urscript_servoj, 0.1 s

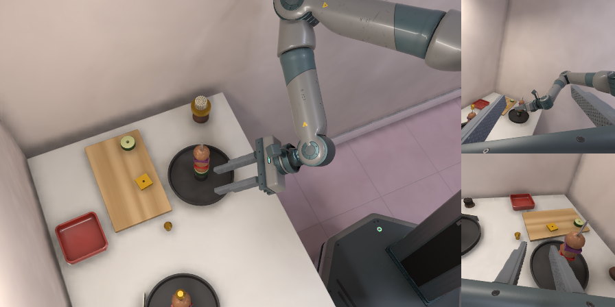R joints 60 64 -100 129 2 -86 -70, 563 -419 151, 71 -38 -60, -47 -89 1, 45. L joints 30 34 0 139 -74 68 9, 430 96 524, 12 -99 -7, -91 -14 38, 128. Torso joints 893. Camera 859 -4 1285, -28 -37 -89, -86 50 6
servoj([1.0394, 1.1182, -1.7371, 2.2470, 0.0429, -1.5073, -1.2131]) # right
rq_move(166) # right
servoj([0.5155, 0.5903, 0.0085, 2.4193, -1.2994, 1.1810, 0.1556]) # left
rq_move(0) # left
set_torso([0.893])

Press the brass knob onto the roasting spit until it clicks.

servoj([1.0423, 1.0493, -1.7400, 2.0391, 0.0427, -1.2747, -1.2784]) # right
rq_move(172) # right
servoj([0.5147, 0.5911, 0.0101, 2.4227, -1.2989, 1.1801, 0.1572]) # left
